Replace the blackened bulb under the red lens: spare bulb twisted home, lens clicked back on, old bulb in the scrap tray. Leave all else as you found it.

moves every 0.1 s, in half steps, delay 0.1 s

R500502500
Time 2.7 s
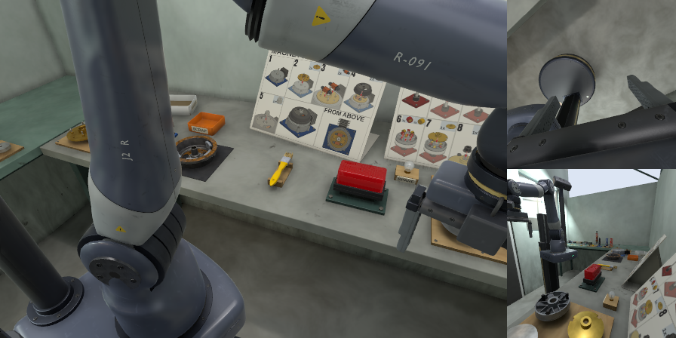C538 R556584309500600500576500435110e479494321

B504503500
B516509500
B529518500
B538523500
B539524500
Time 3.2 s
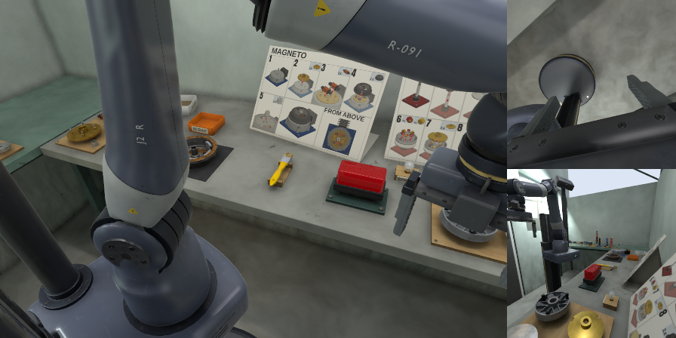C538 R558584318500600500576500435110e480494328

B532519500
B520512500
hold
hold
hold
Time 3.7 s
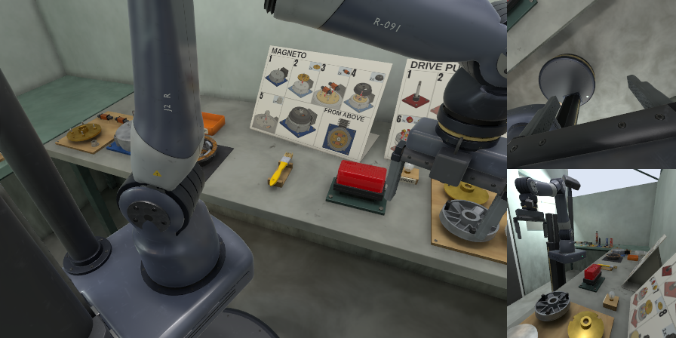C538 R560584333500600500576500435110e483494344

hold
hold
R500504523500510500500
R500506548500520500493
R501508574500530500500
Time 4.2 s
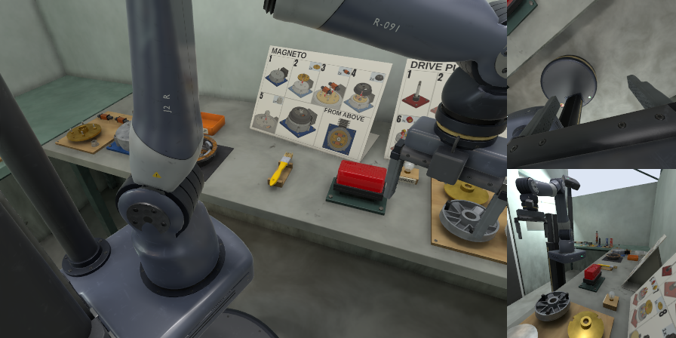C538 R560584335500600500572500431110e483494344

R501508591500538500491
R501510602500542500500
R501510602500542500496
R502512603500544500500
R502510600501544501495
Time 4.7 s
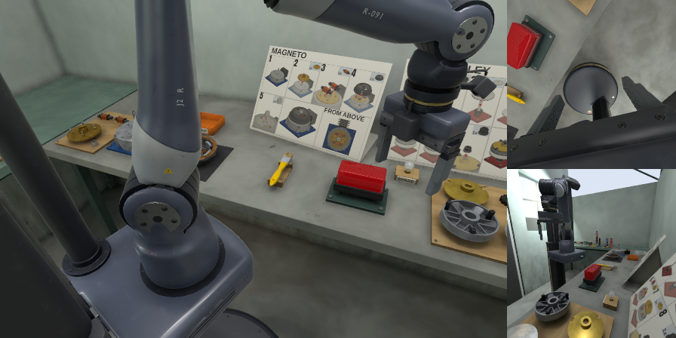C538 R560586360500600499543499410094e484494350

R502510603503544500500
R502510600501542499496
R501512599500542500500
R502512600500542500495
R502518598503542500500
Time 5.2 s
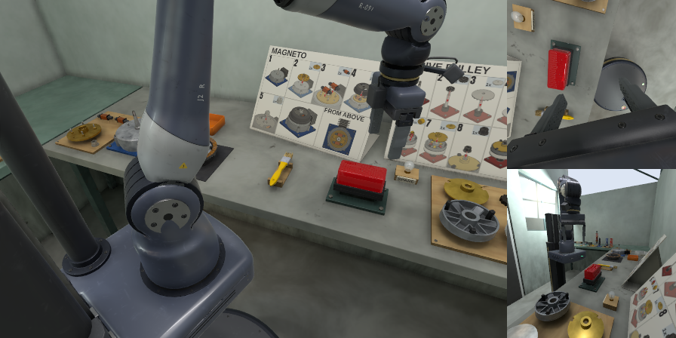C538 R561588388500600499505499400081e489496359

R501528596503544500500
R501550576500540500500
R501574559500536500500
R502590533501530499500
R500592511501522499497
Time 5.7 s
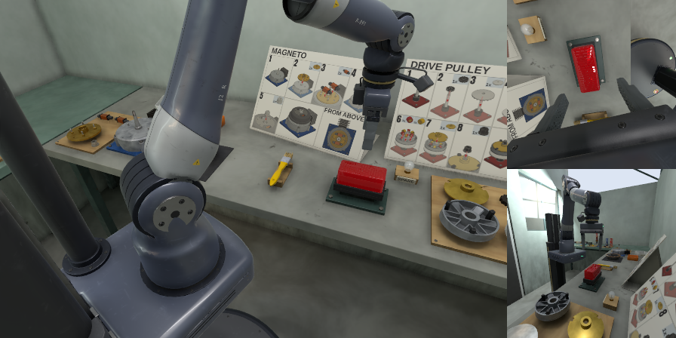C538 R562601409500600499468499405080e497502370

R497578500501514499500
R499554499501508499500
R499528499500504500500
hold
hold
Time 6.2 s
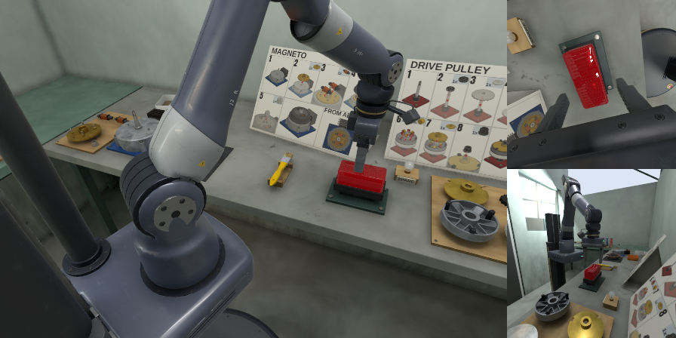C538 R562616409500600499459499409077e504507375

hold
hold
R500502497
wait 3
R508522500500500500491
R514544500
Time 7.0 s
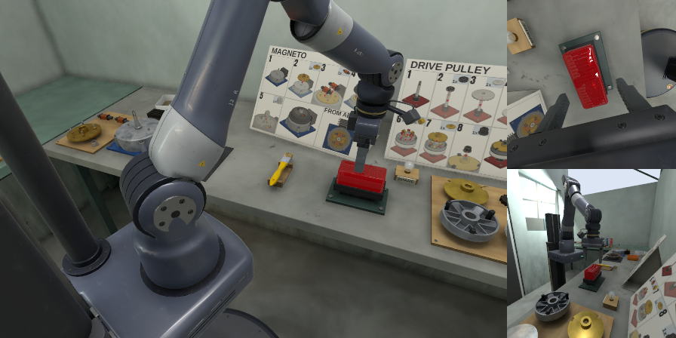C538 R562616409500600500459500409077e504507375

R511556500
R504554501
R500552500
R499544499
R499526499
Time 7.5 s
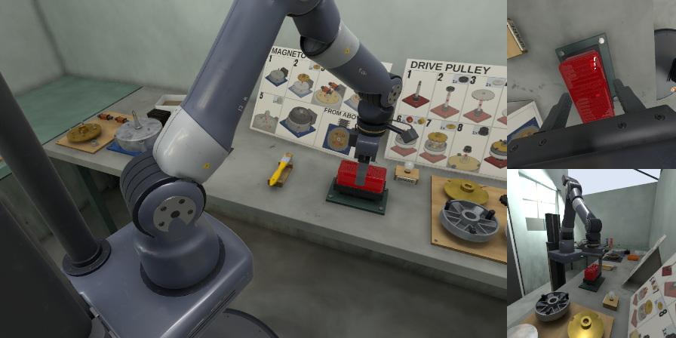C538 R564629409500600499459499409068e511513378

hold
hold
R500500500500500500470
hold
hold
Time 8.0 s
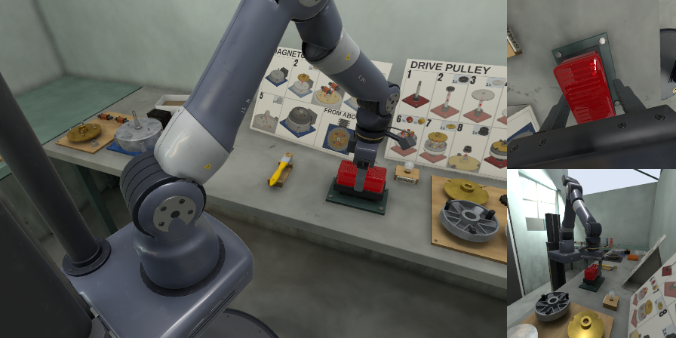C538 R564632409500600499459500409065e512515379

hold
hold
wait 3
R499492499
R499482499
R499466499
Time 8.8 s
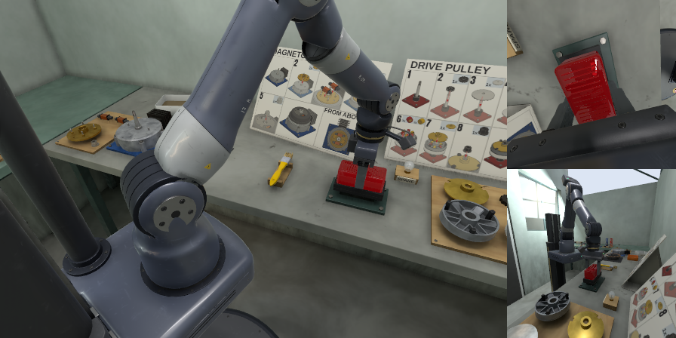C538 R564631409500600500459500409051e512515379

R499460501
R497442509
R492430520
R478450548
R464480577
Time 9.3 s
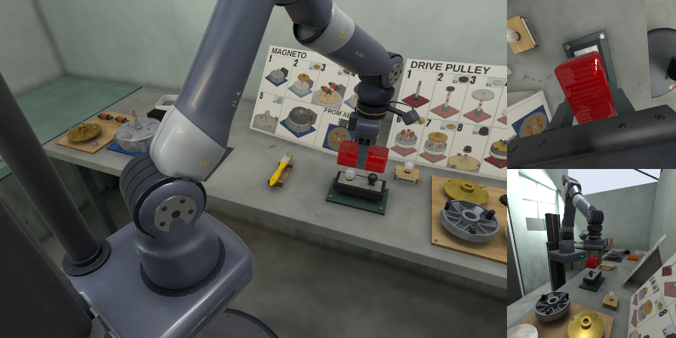C538 R563618411500600500459500409051e506509376

R456496594
R457502592
R458514588
R463530581
R474556558
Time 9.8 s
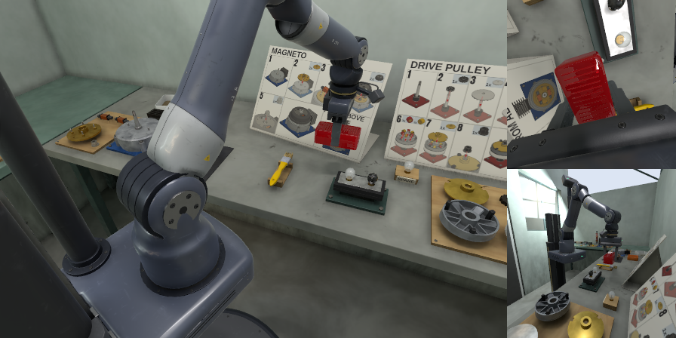C538 R551617437500600499459499409051e501511387

R485578530
R493590510
R497590503
R499576499
R500552497
